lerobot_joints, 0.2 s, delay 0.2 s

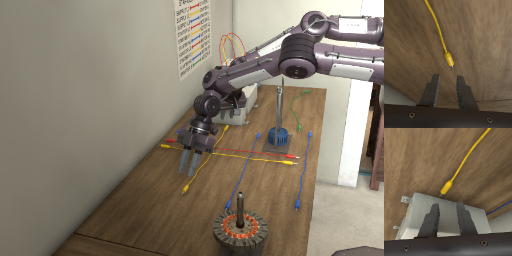R joints 99 -11 -139 45 -72 13 -154, 665 -123 67, 28 -45 -85, 85 53 0, 27. L joints 101 9 -142 50 -69 10 -158, 675 308 66, 19 49 -85, -93 36 0, 27. Torso joints 700. Base. Camera 299 1200 667, 33 -84 -43, -94 -34 -5
{"right_j1.pos": 99.3, "right_j2.pos": -11.4, "right_j3.pos": -139.4, "right_j4.pos": 45.3, "right_j5.pos": -72.4, "right_j6.pos": 12.6, "right_j7.pos": -153.9, "right_grip.pos": 24, "left_j1.pos": 100.9, "left_j2.pos": 8.5, "left_j3.pos": -141.8, "left_j4.pos": 50.1, "left_j5.pos": -68.7, "left_j6.pos": 9.7, "left_j7.pos": -157.8, "left_grip.pos": 24, "t1.pos": 699.7, "forward.pos": 0.0, "left.pos": 0.0, "turn_left.pos": 0.0}

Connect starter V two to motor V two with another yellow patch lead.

{"right_j1.pos": 97.2, "right_j2.pos": -10.4, "right_j3.pos": -140.5, "right_j4.pos": 46.3, "right_j5.pos": -68.7, "right_j6.pos": 10.2, "right_j7.pos": -154.9, "right_grip.pos": 30, "left_j1.pos": 97.8, "left_j2.pos": 10.0, "left_j3.pos": -139.4, "left_j4.pos": 49.7, "left_j5.pos": -66.9, "left_j6.pos": 5.5, "left_j7.pos": -159.5, "left_grip.pos": 24, "t1.pos": 701.8, "forward.pos": 0.0, "left.pos": -0.1, "turn_left.pos": 0.0}
